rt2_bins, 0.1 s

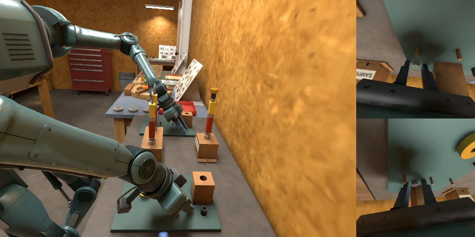R 567 -262 828, 52 30 -80, -50 87 0, 28. L 603 145 829, 58 -16 -80, 27 96 0, 29. Base. Camera 507 -587 1203, 8 91 -40, 100 -6 7

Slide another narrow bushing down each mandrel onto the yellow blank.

0 128 128 128 128 128 128 191 128 128 128 128 128 128 189 128 128 128
